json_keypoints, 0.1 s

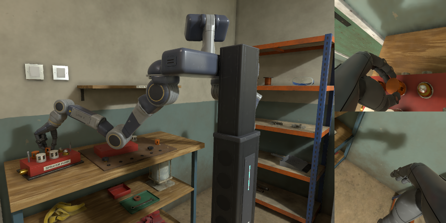R 231 -663 114, 0 0 -100, 100 0 0, 96, tips 15 -12 123, 21 106 124, 4 106 125, -13 107 122, -28 104 102. L 603 511 95, 0 0 -100, -76 -65 0, 25, tips 15 -26 124, 23 -67 125, 6 -67 125, -10 -43 56, -22 -42 51. Base. Camera -487 698 398, 74 -66 -13, -67 -74 0
{"right": {"points": [231.6, -662.7, 233.7, 173.2, -662.5, 113.9, 289.2, -662.5, 113.6], "thumb": [14.9, -12.0, 123.1], "index": [21.1, 105.6, 124.2], "middle": [3.9, 106.3, 125.3], "ring": [-12.6, 106.7, 121.6], "little": [-28.1, 104.3, 102.2]}, "left": {"points": [603.5, 511.3, 215.3, 585.8, 496.2, 95.4, 620.5, 525.5, 95.2], "thumb": [14.9, -26.4, 124.1], "index": [23.4, -67.0, 125.3], "middle": [6.5, -66.7, 125.0], "ring": [-9.8, -42.9, 55.6], "little": [-21.8, -41.6, 50.9]}, "base": [0.0, 0.0, 0.000]}

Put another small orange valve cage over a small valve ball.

{"right": {"points": [231.4, -662.5, 233.8, 173.2, -662.5, 113.9, 289.2, -662.5, 113.7]}, "left": {"points": [603.7, 512.5, 210.2, 591.8, 502.1, 90.3, 615.4, 522.2, 90.2], "thumb": [16.1, -35.8, 122.0], "index": [22.7, -62.2, 124.2], "middle": [6.4, -62.5, 123.5], "ring": [-10.0, -42.4, 56.0], "little": [-21.4, -41.5, 51.2]}, "base": [-0.1, 0.1, 0.000]}
